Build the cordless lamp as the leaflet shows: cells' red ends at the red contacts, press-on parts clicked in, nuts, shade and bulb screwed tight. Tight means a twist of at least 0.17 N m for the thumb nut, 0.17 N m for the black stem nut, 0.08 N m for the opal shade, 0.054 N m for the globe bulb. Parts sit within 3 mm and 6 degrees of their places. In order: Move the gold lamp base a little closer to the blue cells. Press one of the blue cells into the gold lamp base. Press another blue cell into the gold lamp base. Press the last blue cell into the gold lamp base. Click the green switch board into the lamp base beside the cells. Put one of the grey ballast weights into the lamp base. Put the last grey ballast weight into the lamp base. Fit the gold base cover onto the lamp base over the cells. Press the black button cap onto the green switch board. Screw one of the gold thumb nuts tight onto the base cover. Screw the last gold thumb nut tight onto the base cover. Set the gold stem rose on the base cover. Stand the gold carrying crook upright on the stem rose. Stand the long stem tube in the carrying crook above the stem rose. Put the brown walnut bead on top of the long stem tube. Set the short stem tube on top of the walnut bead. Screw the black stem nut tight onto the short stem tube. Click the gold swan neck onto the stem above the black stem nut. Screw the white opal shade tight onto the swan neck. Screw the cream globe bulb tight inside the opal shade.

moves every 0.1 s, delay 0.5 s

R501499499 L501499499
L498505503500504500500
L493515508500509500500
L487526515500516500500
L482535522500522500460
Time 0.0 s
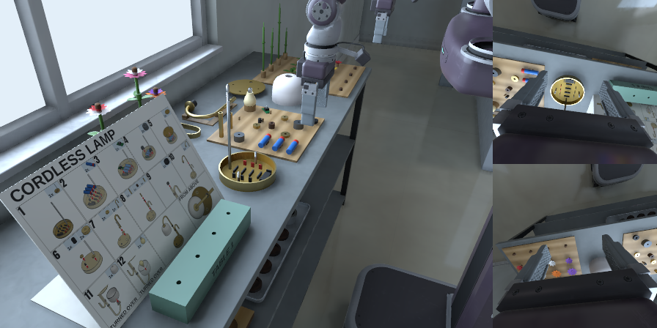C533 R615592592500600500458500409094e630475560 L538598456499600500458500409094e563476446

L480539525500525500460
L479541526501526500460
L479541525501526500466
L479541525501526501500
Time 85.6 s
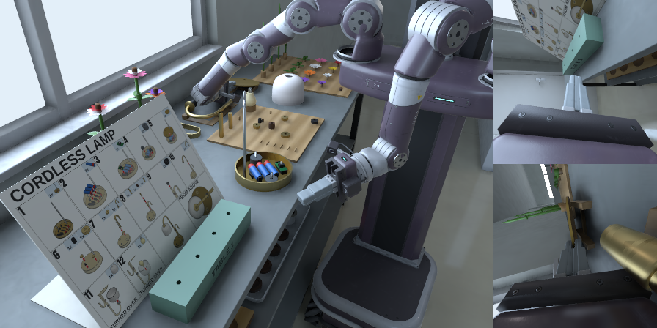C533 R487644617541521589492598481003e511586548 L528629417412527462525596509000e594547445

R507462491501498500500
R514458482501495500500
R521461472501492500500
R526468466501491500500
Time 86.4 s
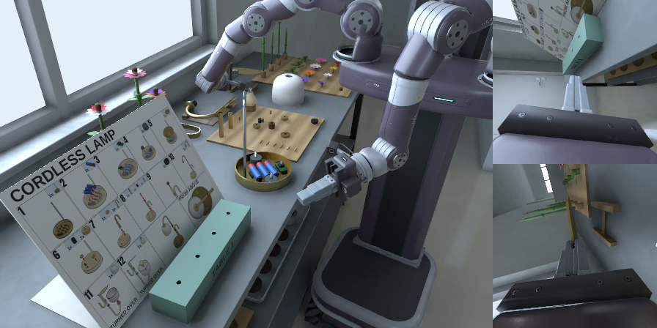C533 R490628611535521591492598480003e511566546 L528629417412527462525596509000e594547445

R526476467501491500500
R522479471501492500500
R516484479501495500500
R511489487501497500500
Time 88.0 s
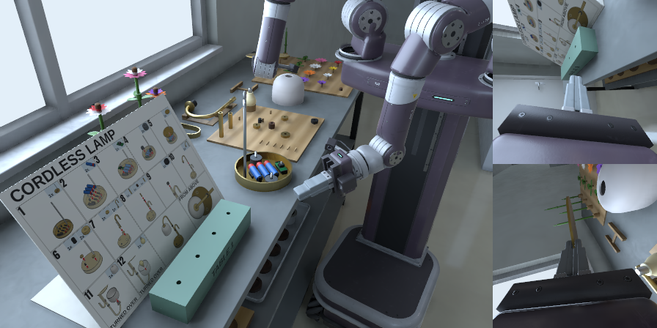C533 R524606592511520597498598480003e539529536 L527630430409527469526596508000e595546454

B488502484
B495500488
B491499477
B483498459
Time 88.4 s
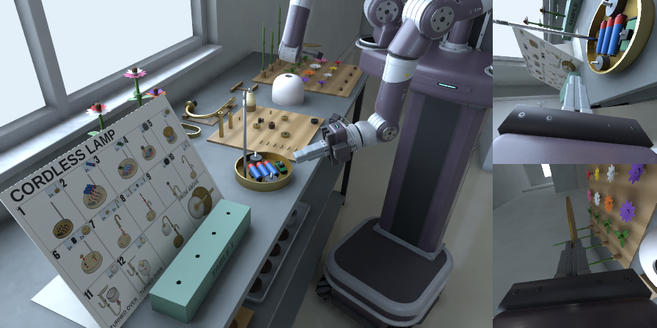C533 R552606622526521594495598480003e554529559 L530629461405527483527596503000e599547471

B476497446
B473497440
B474498441
B478498448
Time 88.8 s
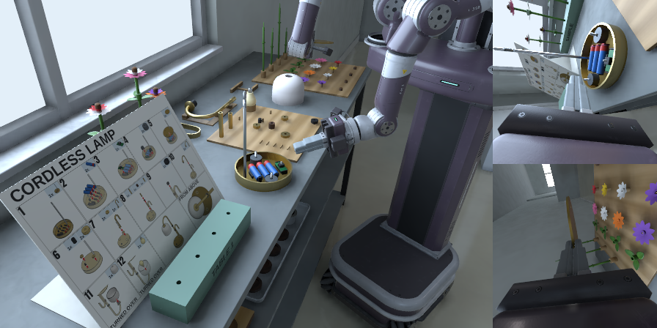C533 R563606631533520592494598481003e565529574 L529630473404528490527596502000e601547481

B484498462
B492499480
hold
hold
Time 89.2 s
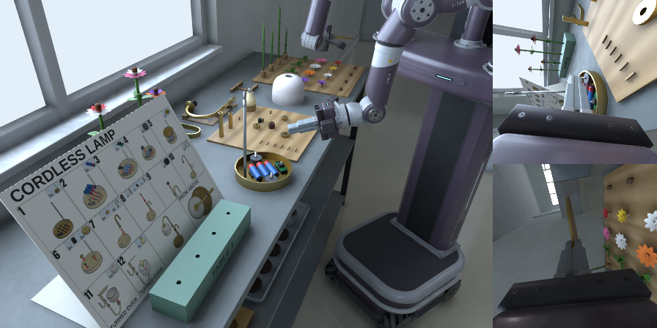C533 R587606652547521586490598481003e576529590 L529629501404527505527596497000e600547494

hold
hold
hold
hold
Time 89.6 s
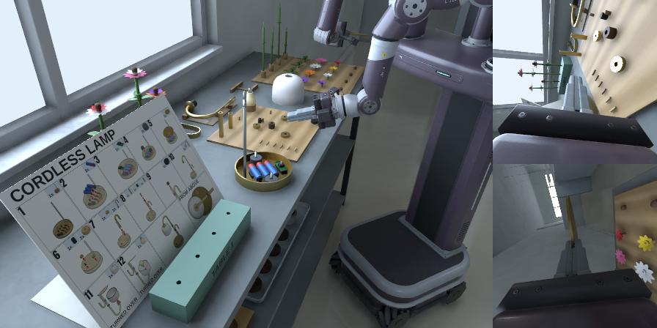C533 R603606662555521581489598483003e588529604 L530629517405527514526596494000e601547506

hold
hold
L507490498501505501500
L515479498502512503500
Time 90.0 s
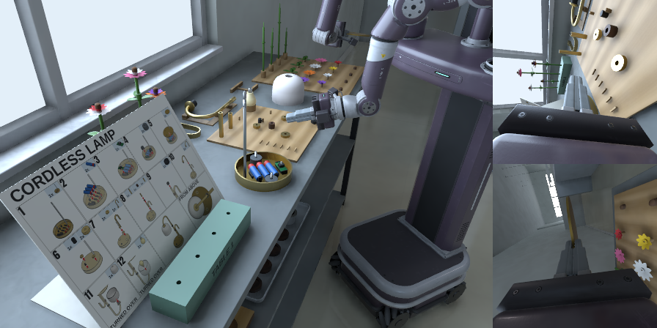C533 R602606661555520581489598483003e588529604 L530630516405527514527596495000e600547505

L523469496504518504500
L529461495505522505524
L533457495505525505500
L533456495505526506500
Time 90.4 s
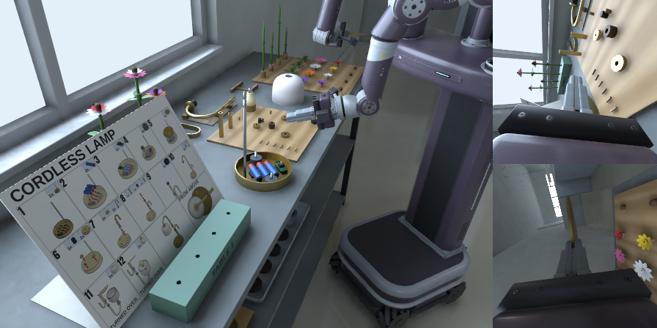C533 R602606661555520581489598483003e588529604 L530629516405527515526596494000e600547505

L534455495506527506500
L535455494506527506500
L535455493505526506500
L535456493505526506500
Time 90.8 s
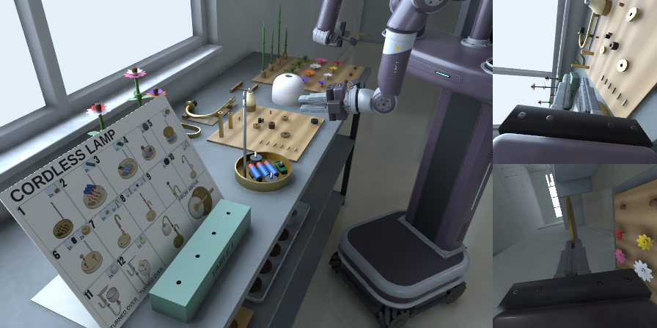C533 R602606661555520581489598483003e588529604 L540615514411520542519598493024e604537493

L533461493505524505500
L529467494504520504500
L518477500503514503500
R500497501501499500500 L507488506502508502500
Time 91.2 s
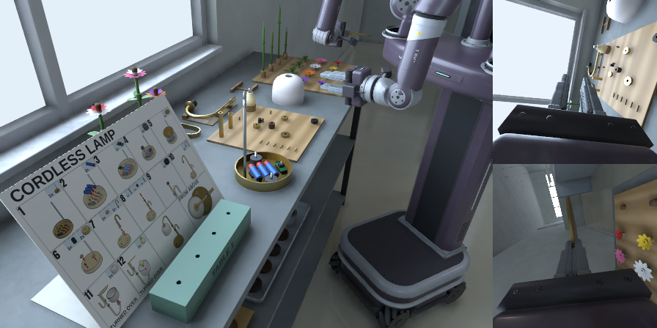C533 R602606661555520581489598483003e588529604 L556593511436508576507600495024e613523474

R494491508503495500500 L503495505
R487482516505491500500
R478473523508485500500
R470466528510480501500
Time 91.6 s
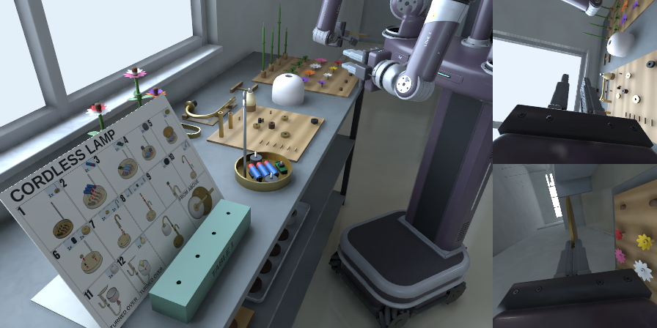C533 R602606661555520581489598483003e588529604 L567581509457502590501600499024e617518469

R462464526510478501500
R456465521510477501500 L501499500
R452466515511475502500
R450467510511475502500
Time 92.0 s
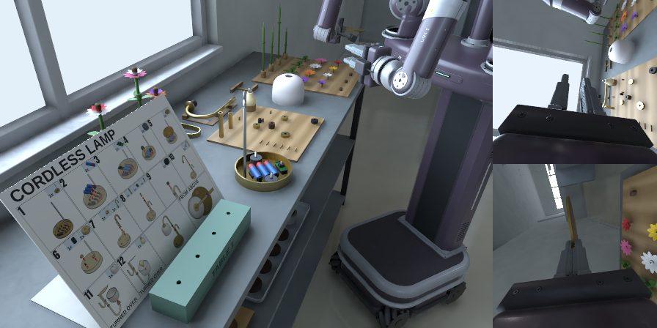C533 R595599668542515589491599488003e590526604 L568579511462500592500600500024e617517470

R448469503510474502500e507494498
R446469497509474503500e507495497
R447471490509474503500e505496497
R448472484509473503500e504497499
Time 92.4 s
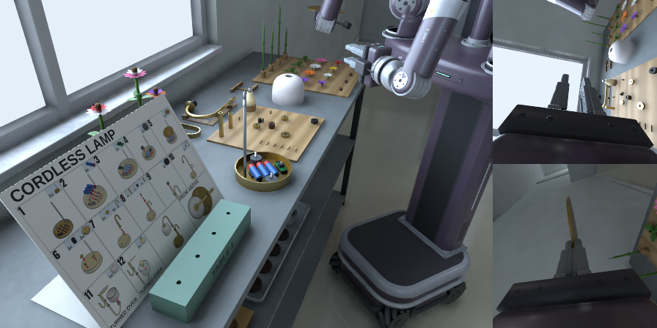C533 R576585678508501600491600499003e594521605 L568579511462500592500600500024e617517470

R449474478509473503500e503498499 Le499500500
R450475473509472503500
R453478467508472502500
R456480462507472502500
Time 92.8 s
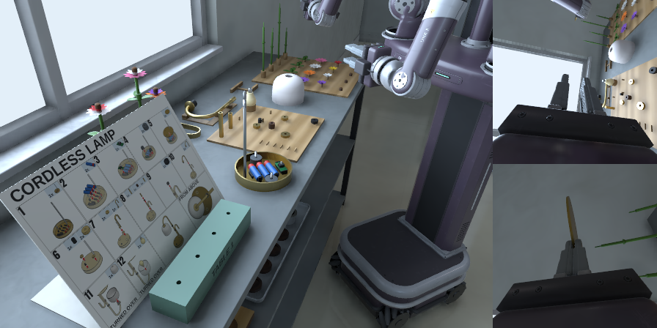C533 R553572677469488594486599508003e597519604 L568579511462500592500600500024e618518470

R459482456506472503500
R463485452506472503500
R467487449506471502500
R472489446506471502500
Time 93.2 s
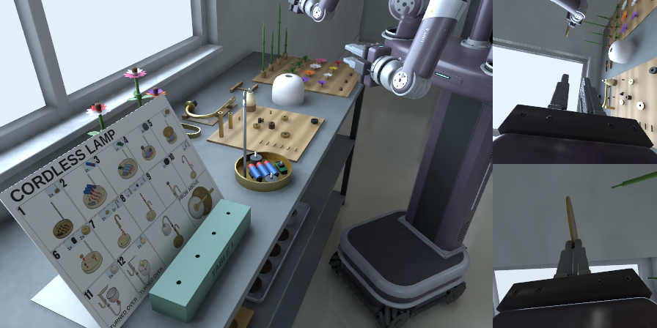C533 R530562666434476572478597513003e598518604 L568579511462500592500600500024e617517470

R478492443505471502500
R482495441505470502500
R487497439505470501500
R493500438505470500500
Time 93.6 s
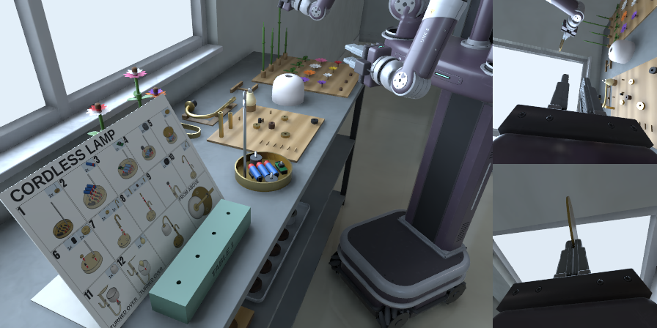C533 R513556645412469535471595510003e597517604 L568579511462500592500600500024e617517470

R500503438504469500500
R505506438504469500500
R511508439504468500500
R516511441504468499500
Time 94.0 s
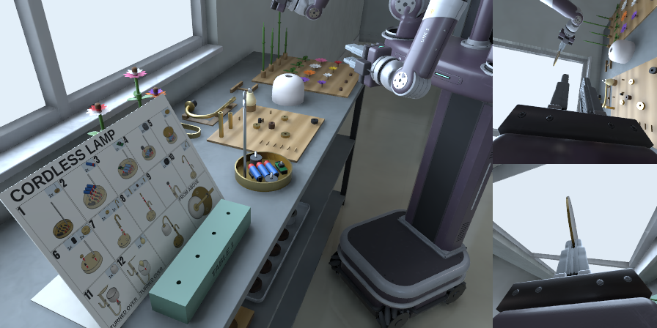C533 R504555620406467491467594503003e594519604 L568579511462500592500600500024e618517470

R523515443504467498500
R528517446505466497500
R533520451505466497500
R537522456505466496500
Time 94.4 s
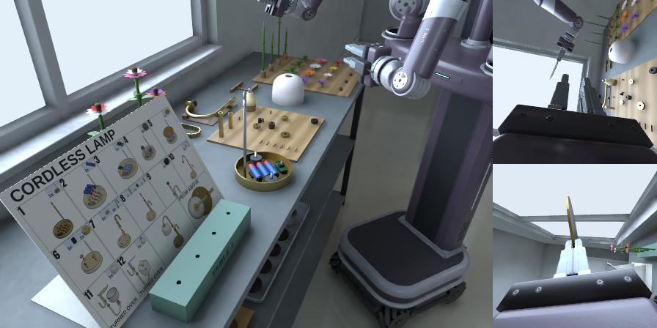C533 R505558593421470447469595494003e589521604 L568579511462500592500600500024e618517470

R541525462505466496500
R543527468506466496500
R544530474506466495500
R543532479507467495500
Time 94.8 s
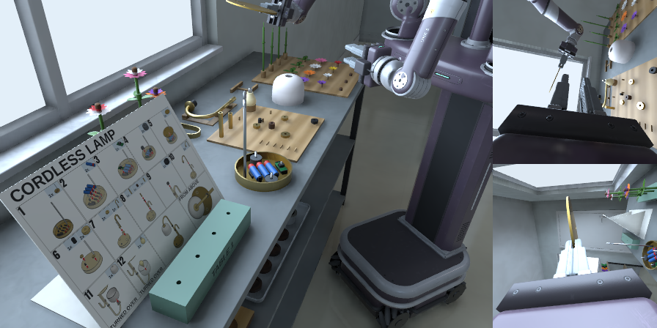C533 R514565572451478416477597488003e585525603 L568579511462500592500600500024e618517470

R539530484507470496500
R534527488506473496500
R525520492504480497500
R516513495502488498500
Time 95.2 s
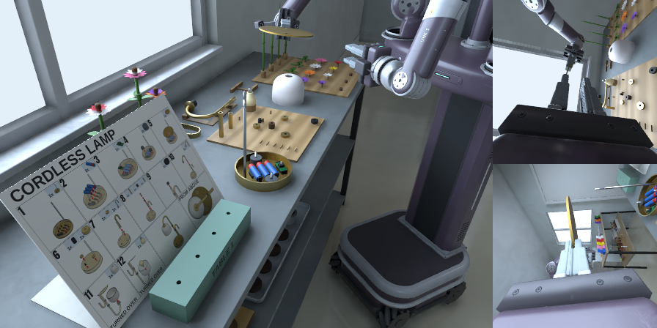C533 R534579555505490401492599490003e575534600 L568579511462500592500600500024e618517470

R509505498501494499500
hold
hold
R501499500499501499500
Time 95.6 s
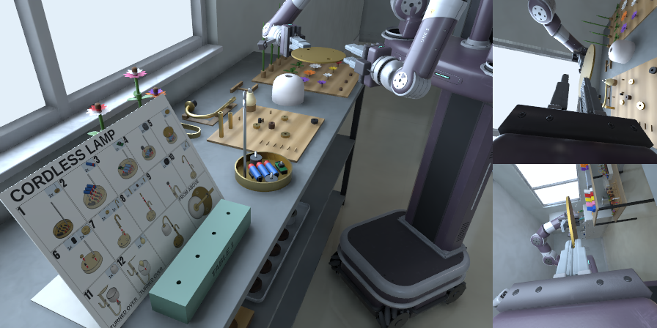C533 R547590550541498409499600498003e570540595 L568579511462500592500600500024e618517470

hold
R501499499499500500500 L501501500
L500510501500501501500
R502498500499500500500 L499519502
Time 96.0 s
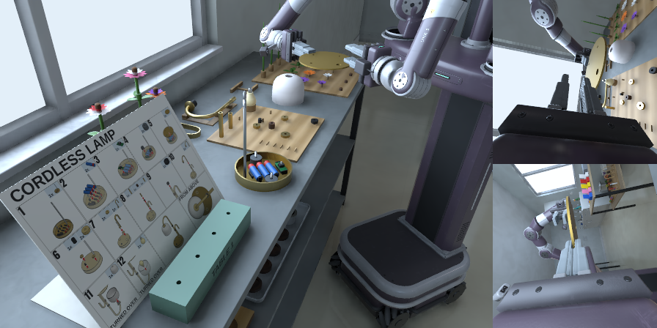C533 R550592550548500412501600500003e568543593 L568579511462500592500600500024e618517470

L498526504500501500500
L497528507499501500500
L496518512499501500500
L496507516
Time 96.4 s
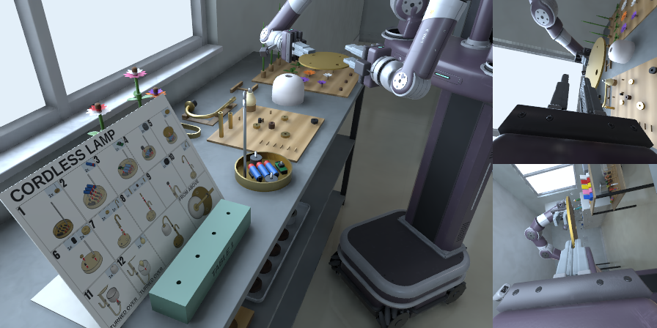C533 R550593550548499412501600499003e568543593 L568580511462500592500600500024e617518470

L496501515
L497500512
L499499506
L501499501
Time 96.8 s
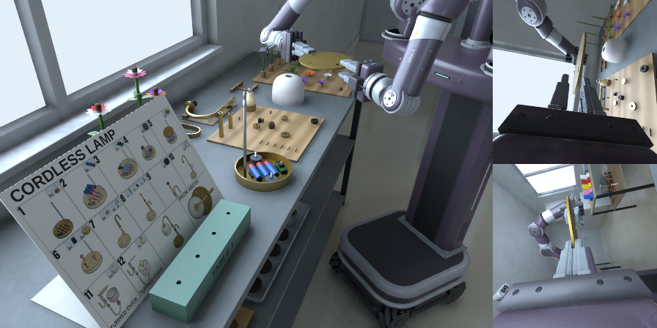C533 R550593550548499412501600499003e568543593 L566591514464500593500600500024e611528470

hold
L501499500500500500476
L501499500
hold
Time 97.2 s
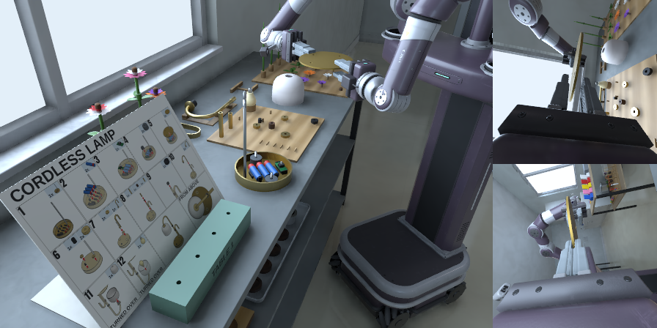C533 R550592550548499412501600499003e568543593 L564592520464500593500600500024e609528474

hold
hold
hold
R501499499499500500516
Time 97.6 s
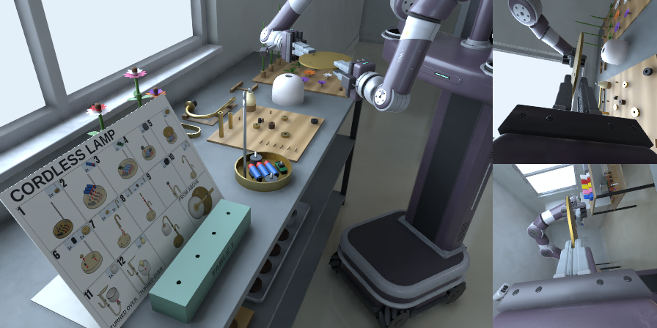C533 R550593550548499412501600499003e568543593 L564592520464500593500600499003e609528474

hold
R502499500500500500500
R502499500
R499499504
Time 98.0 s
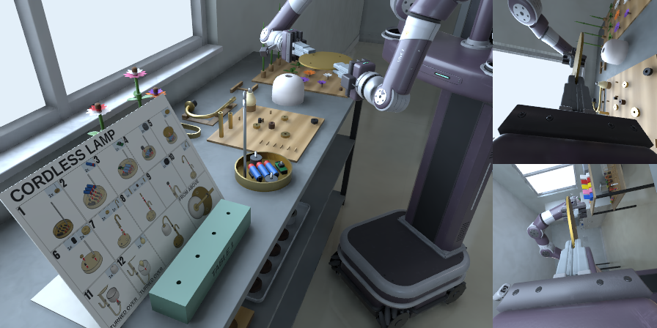C533 R550593550548499412501600499003e568543593 L564592520464501593500600499004e609528474

R494499513
R491499518
R492499516
R496499510e494503506
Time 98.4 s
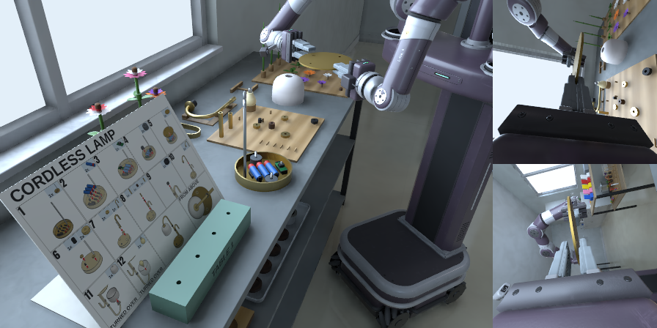C533 R550593550548499412501600499019e568543593 L564592520464501593500600499004e609528474

Re495500503
R501499500
hold
R502499500
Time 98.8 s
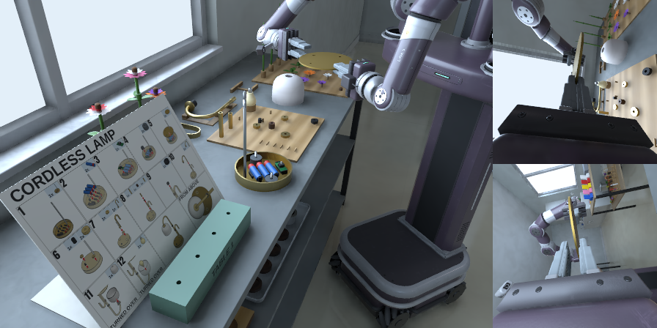C533 R546592556548498412501600499019e567546597 L564592520464501593500600499004e609528474

hold
hold
hold
R502499499
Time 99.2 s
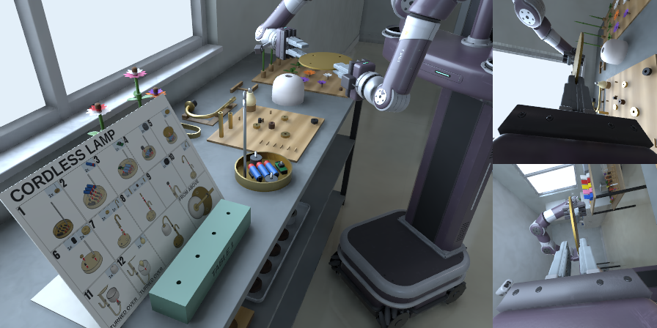C533 R546593557548498412501600499019e566546597 L564592520464501593500600499004e609528474

hold
R502499500
hold
R500499500500500501500 L500498498501499501500
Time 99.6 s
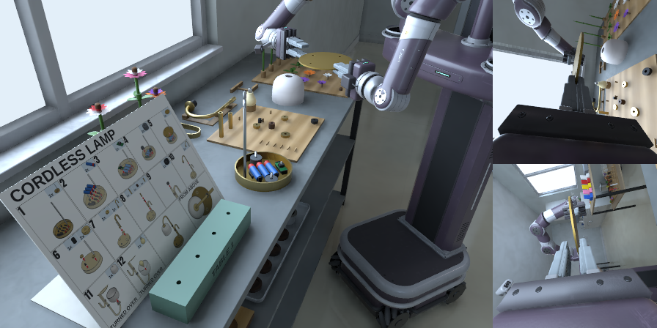C533 R546593558548498412501600499019e566546597 L564592520464501593500600499004e609528474

R494498503500500504500 L494496492501493500500
R488495503500499510500 L486494485500485499500
R482491487499499522500 L477491476500477499500
R478487467498499533540 L471488469499471499500
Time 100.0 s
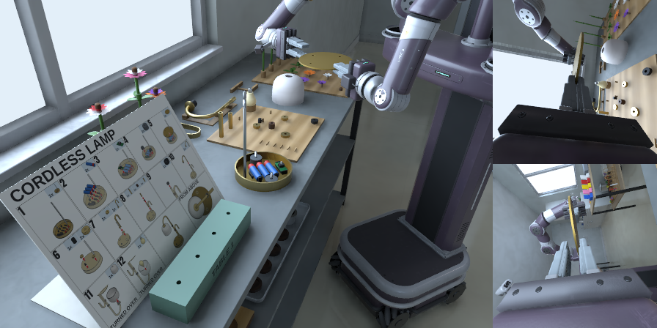C533 R546593558548498412501600499019e566546597 L564592520464501593500600499004e609528474

R476484457499499538540 L469487465499468499500
R475483456499499539540 L469487464499467499500
R474482457498499539538 L469487464499467499500
R473482457498499540500 L470487464499467499500
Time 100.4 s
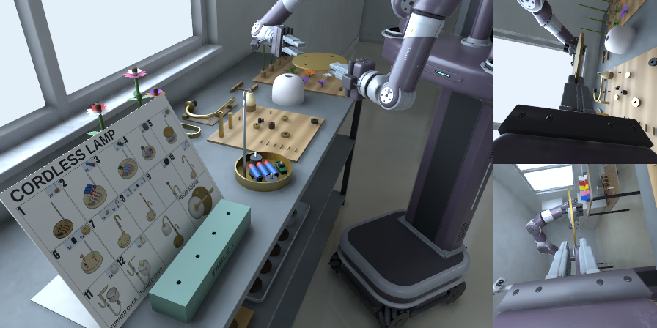C533 R540591556548506413483599498019e565544596 L557590514445502583501600499004e611524473

R472483457499499540500 L471487463499467499500
R472482457499499539500 L473487463499467499500
R474483460498499536500 L477488466499470500500
R478485466498500531500 L481490472500475500500
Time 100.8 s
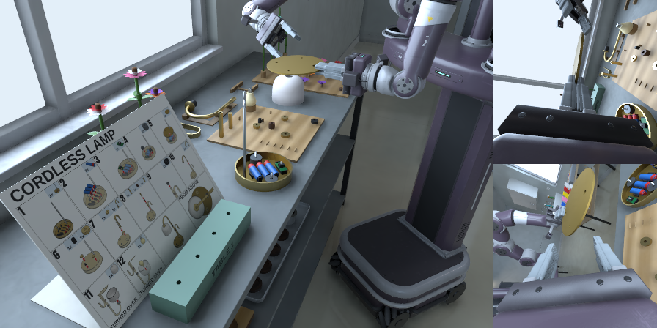C533 R529584538540531413432573495094e567535585 L542585498411505546505600498004e615517478

R484488475499500523500e504486489 L488497482500484500500e498500509
R491491484499500515500 L495503492500492500500
R497495492 L499503497
R500498498500501502500
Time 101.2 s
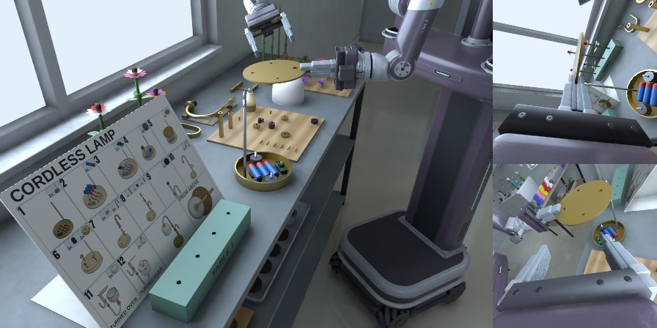C533 R516577520520546413403524491094e570529576 L530580482400507499507600500004e615513487

hold
hold
L501498500499500502500
hold
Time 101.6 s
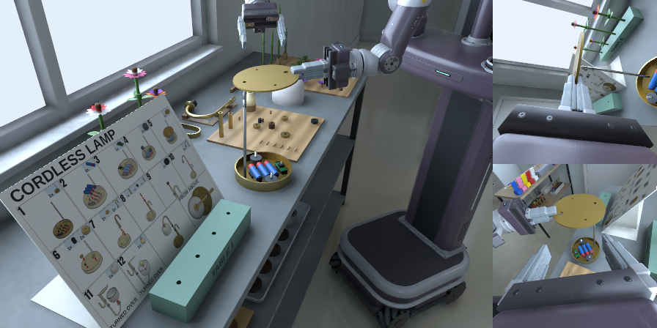C533 R511574512509548413400501490094e571525573 L527581477402509482509600502004e614514490

Re500506500 L502502500
L502507500
L502510500
L501508500
